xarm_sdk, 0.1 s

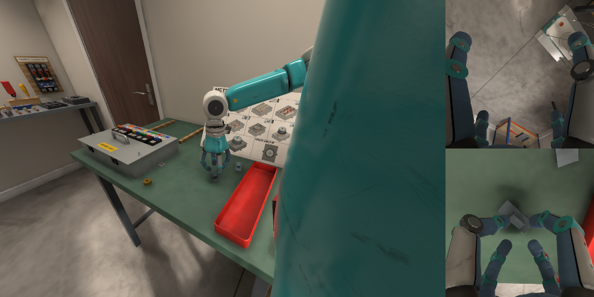R 351 -428 52, 1 0 -100, -73 68 0, 34, tips 0 -24 123, 24 0 123, 0 24 123, -23 0 123. L 494 218 447, 0 0 -100, 0 -100 0, 126, tips 0 73 123, 73 0 123, 0 -73 123, -73 0 123. Base. Head -60 30. Camera 121 -78 367, 43 -75 -50, -87 -50 0
right.set_servo_cartesian([350.6, -428.3, 52.5, -179.8, 0.5, -132.9])
right.set_gripper_position(230)
right.move_thumb(0.0, -24.0, 122.8)
right.move_index(23.7, 0.0, 123.2)
right.move_middle(0.0, 23.5, 123.1)
right.move_ring(-23.2, 0.0, 123.2)
left.set_servo_cartesian([493.8, 217.5, 447.4, 180.0, 0.1, 0.0])
left.set_gripper_position(850)
left.move_thumb(0.0, 72.7, 123.1)
left.move_index(72.8, 0.0, 123.1)
left.move_middle(0.0, -72.8, 123.1)
left.move_ring(-72.8, 0.0, 123.1)
base.move(0.0, 0.0, 0.0)
head.move(-60.0, 30.0)

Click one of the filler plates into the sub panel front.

right.set_servo_cartesian([353.6, -428.2, 43.2, -179.8, 0.5, -132.9])
right.set_gripper_position(233)
right.move_thumb(0.0, -24.1, 122.9)
right.move_index(24.0, 0.0, 122.6)
right.move_middle(0.0, 23.9, 123.2)
right.move_ring(-23.6, 0.0, 123.3)
left.set_servo_cartesian([493.9, 217.5, 447.3, 180.0, 0.0, 0.0])
base.move(-0.2, 0.0, 0.0)
head.move(-59.9, 29.9)
